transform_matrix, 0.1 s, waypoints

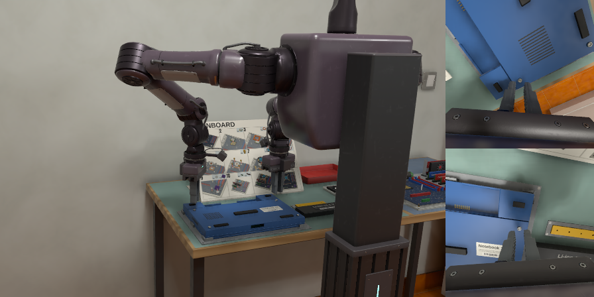R 375 -21 73, -1 0 -100, 23 -97 0, 14. L 376 275 74, 0 0 -100, -82 57 0, 14. Base. Camera -906 702 570, 90 -36 -24, -37 -93 2
right matrix: 0.973 0.230 -0.005 0.375 0.230 -0.973 -0.004 -0.021 -0.006 0.003 -1.000 0.073; gripper: 0.014
left matrix: -0.568 -0.823 -0.003 0.376 -0.823 0.568 -0.003 0.275 0.005 0.001 -1.000 0.074; gripper: 0.014
base: 0.000 0.000 0.000

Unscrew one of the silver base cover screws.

right matrix: 0.972 0.237 -0.004 0.375 0.237 -0.972 -0.003 -0.021 -0.005 0.002 -1.000 0.070
left matrix: -0.565 -0.825 -0.004 0.376 -0.825 0.565 0.000 0.275 0.002 0.003 -1.000 0.070
